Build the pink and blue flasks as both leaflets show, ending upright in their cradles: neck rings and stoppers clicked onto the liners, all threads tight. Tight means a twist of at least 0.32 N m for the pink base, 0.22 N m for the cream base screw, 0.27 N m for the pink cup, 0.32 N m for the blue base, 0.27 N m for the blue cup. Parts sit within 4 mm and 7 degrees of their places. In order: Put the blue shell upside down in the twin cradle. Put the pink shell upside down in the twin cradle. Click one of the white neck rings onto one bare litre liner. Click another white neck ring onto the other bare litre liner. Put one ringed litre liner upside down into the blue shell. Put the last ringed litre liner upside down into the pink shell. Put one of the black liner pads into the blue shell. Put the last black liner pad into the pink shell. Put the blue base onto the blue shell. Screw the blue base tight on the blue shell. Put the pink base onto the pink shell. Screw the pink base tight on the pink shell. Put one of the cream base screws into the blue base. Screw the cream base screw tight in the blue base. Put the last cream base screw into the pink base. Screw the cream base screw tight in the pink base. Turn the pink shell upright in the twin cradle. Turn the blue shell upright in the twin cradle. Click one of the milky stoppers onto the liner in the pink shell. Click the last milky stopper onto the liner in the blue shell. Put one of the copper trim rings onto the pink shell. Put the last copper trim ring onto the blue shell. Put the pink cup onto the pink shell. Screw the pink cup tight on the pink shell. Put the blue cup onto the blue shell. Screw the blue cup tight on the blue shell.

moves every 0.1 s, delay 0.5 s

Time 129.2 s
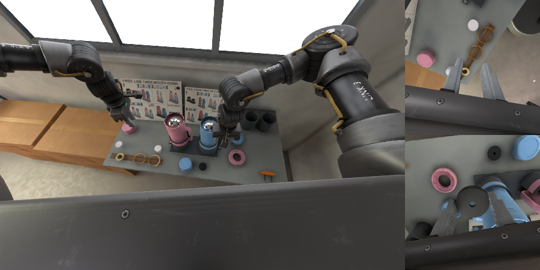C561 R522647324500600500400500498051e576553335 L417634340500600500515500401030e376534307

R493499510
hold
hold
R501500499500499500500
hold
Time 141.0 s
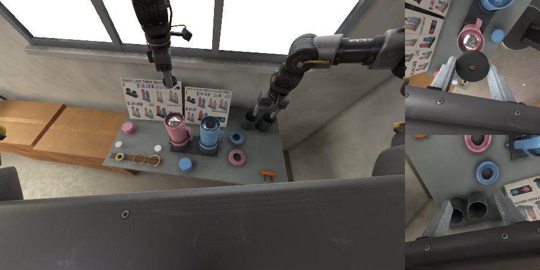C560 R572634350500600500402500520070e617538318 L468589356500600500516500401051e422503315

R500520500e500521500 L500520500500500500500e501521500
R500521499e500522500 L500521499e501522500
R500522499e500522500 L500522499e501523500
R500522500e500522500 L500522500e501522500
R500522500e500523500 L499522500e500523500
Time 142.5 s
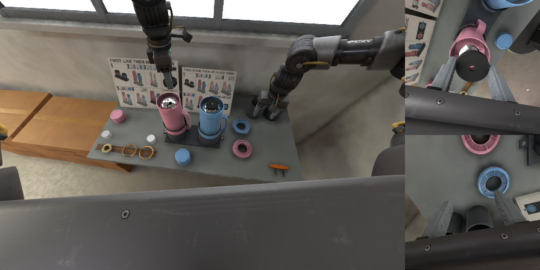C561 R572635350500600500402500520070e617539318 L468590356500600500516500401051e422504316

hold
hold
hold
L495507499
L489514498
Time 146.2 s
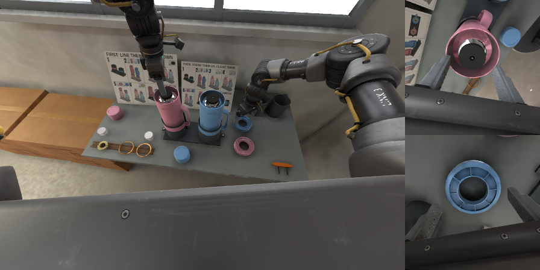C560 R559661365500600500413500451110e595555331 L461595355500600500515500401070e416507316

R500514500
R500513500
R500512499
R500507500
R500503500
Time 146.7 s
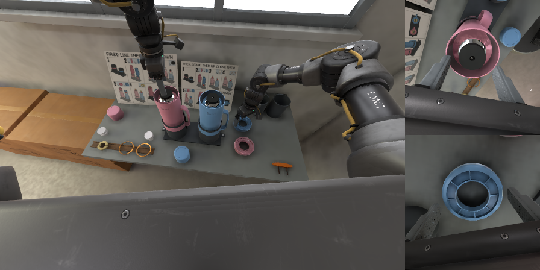C561 R559667365500600500413500451110e594559330 L461595355500600500515500401070e416507316

hold
R500500499500501500460
R500500499500501500460
R500500500500500500460
R500500500500500500460
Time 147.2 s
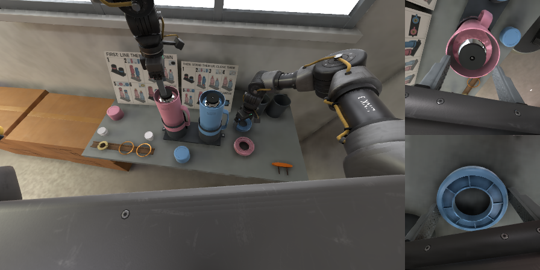C561 R559673365500600500413500451110e592564330 L461595355500600500515500401070e416507316

R500499500500500500490
R500499500500500500490
R500500500500500500490
R500500500
hold
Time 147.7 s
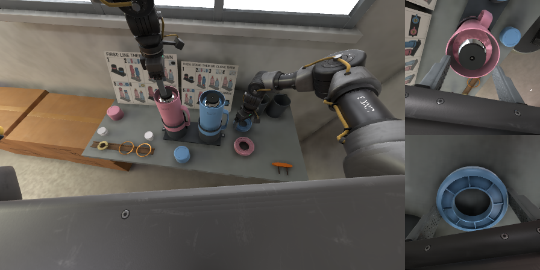C561 R559673365500600500412500452105e592564330 L461595355500600500515500401070e416507316

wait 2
R500490500500499500500 L490498497500499500500
R500479500500497500500e504482501 L479497493500497500500
R499462500500490500500e506468501 L463495487500495500500
R497450499500481500500 L451493482500494500500
R493443499500472500500 L444492480500494500500
R488443498500467500500 L443492480500494500500
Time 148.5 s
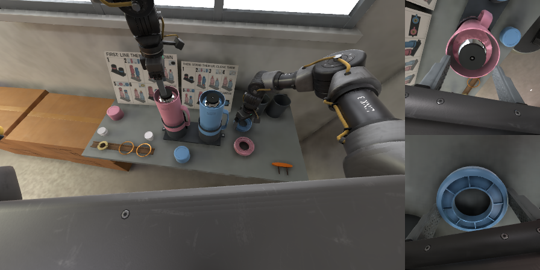C561 R559673365500600500412500452105e592564330 L461595355500600500515500401070e416507316

R484443498499465500500 L444492481500494500500e454496470
R481444498499465500500 L447492482500494500500e459496470
R479444498499465500500e491464496 L458494485500495500500e469498475
R479444498500465500500 L470496489499496500500
R480446497500466500500 L486498494
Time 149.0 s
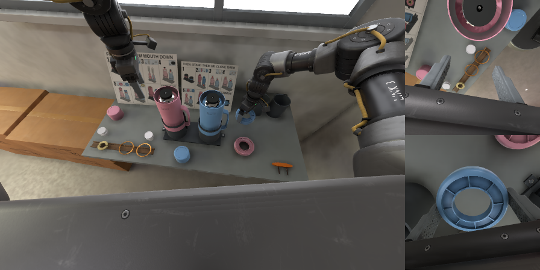C560 R558650365500600501431500427105e595548330 L439592348500600500524500403070e398506309

R480446498500466500500 L496499498
R479446498499465500500
R476447498500464500500
R469451497500463500500
R463458496500461499500
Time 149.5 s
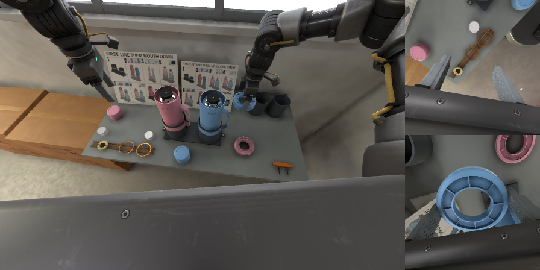C560 R548621364500600501487501401105e592527329 L417589340501600500533500405070e379505296

R455469495500461499500
R453481495500464500500
R460491496500473500500
R472497497500482500500
R486500499500491501500
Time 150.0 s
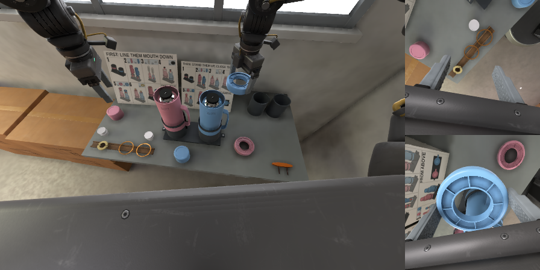C560 R534595362500600500550500413105e582508323 L417589340500600499533499406070e378505295

hold
R501500500
hold
R499501498
R495505493
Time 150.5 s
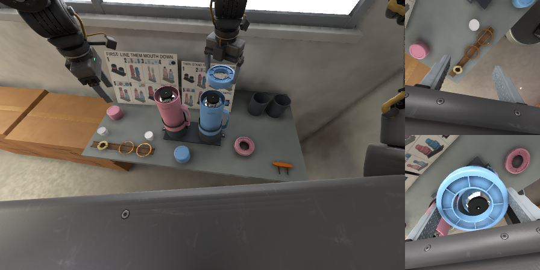C561 R515587360501600500585500448105e564500321 L417589340500600499533499406070e378505295

R492510485
R489515478
R488518475
R490517480
R494513488499500500500
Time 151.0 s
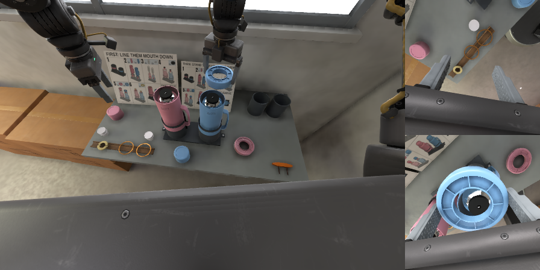C561 R515588360500600500585500448105e563501321 L417589340500600499533499406070e378505295

R497511494
R499511497
R500511499
R501509500500503500500e498503502
R500506500500517500500
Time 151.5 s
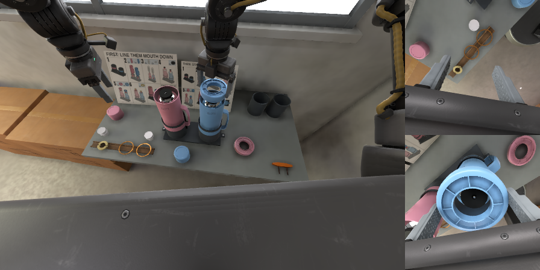C560 R509596350500600501585500448105e562504323 L417589340500600499533499406070e378505295

R500502500500533500500
R501502500500548499500
R501502500500557500500 L500500501
R501502500500561500500
R501502499500562500500
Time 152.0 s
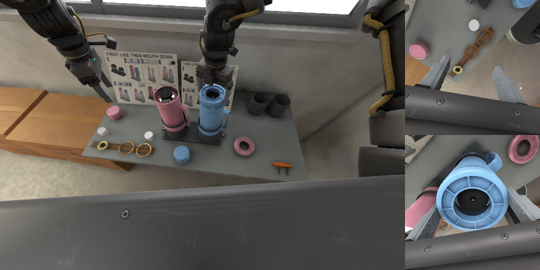C561 R509601349500600500584500445105e562507325 L417589340500600499533499406070e378505295

R500502499499562500500e502507503
R500502499499561500500e500501500
R500502499499561500500
R500502499500561500500e500500500
R500502499499562500500
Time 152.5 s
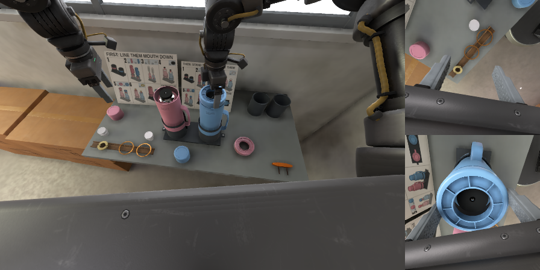C561 R509601349500600500507500400105e563511327 L417589340500600499533499406070e378505295

R500502499499562500500e500497499
R500502499500562500500
R500502499500561500500e501503501
R500502500500562500500e501500500
R500502500499561500500
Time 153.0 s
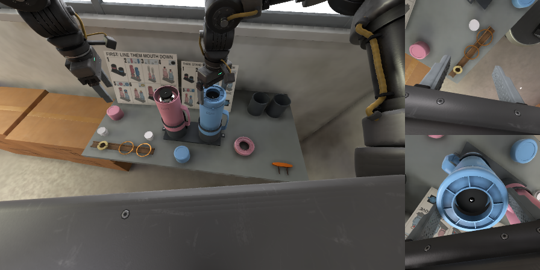C561 R509601349500600500415500447105e564513328 L417589340500600499533499406070e378505295

R500502500500561500500e500500500
R500502499500561500500
R500502500500560500500e500498499
R500502500500561500500e500499500
R501502500500561500500e500500500
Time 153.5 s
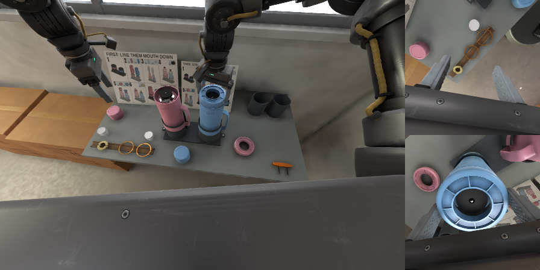C561 R509602349500600500414500552105e564513328 L417589340500600499533499406070e378505295

R500502500500561500500e500501500
R501502500499561500500
R500502500499560500500e500504502
R500502500500554500500e499499500
R500501499500544500500
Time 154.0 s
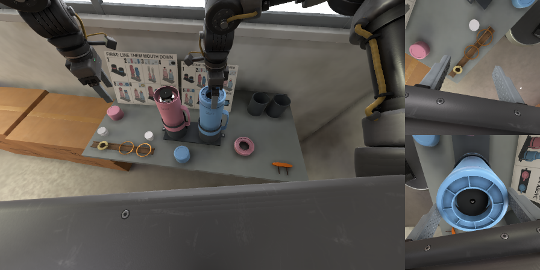C560 R509602349500600500507500600105e564513328 L417589340500600499533499406070e378505295

R500501499500527500500
hold
hold
hold
R500500500500500500506
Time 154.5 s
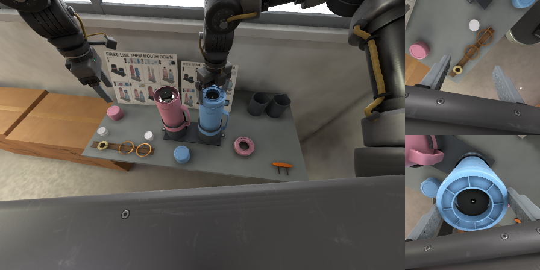C560 R509602349500600500588500547105e564514328 L417589340500600499533499406070e378505295

R499500501500500500510
hold
R500499500500497500500
R500499500500483500500
R500499500500467500500e497493497
R500500500500453500500
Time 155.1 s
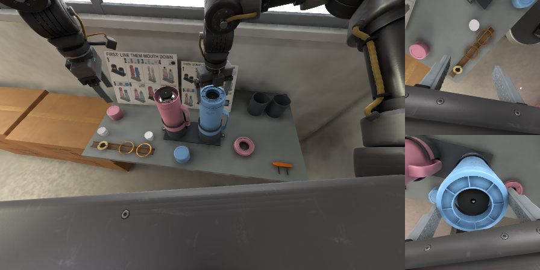C561 R509602349500600500595500532105e564514329 L417589340500600499533499406070e378505295

R500500500500444500500e496487494
R500500499500440500500
R500499499500440500500
R500500499500439500500
R500500500500439500500e494487493
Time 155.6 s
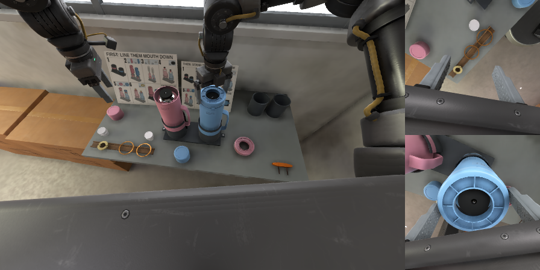C561 R508602349500600500585500553110e563513328 L417589340500600499533499406070e378505295

R500500500500439500500
R500499500500440500500
R500500499500440500500e493489493
R500500500500440500500
R501500500500440500500e497494496
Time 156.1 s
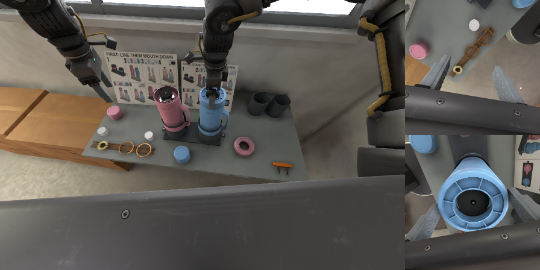C561 R508602349500600500497500600110e561508326 L417589340500600499533499406070e378505295

R501499500500439500500
R500500500500439501500e501499500
R500500500500440500500e501500500
R500500500500439500500e503503502
R501500500500440500500
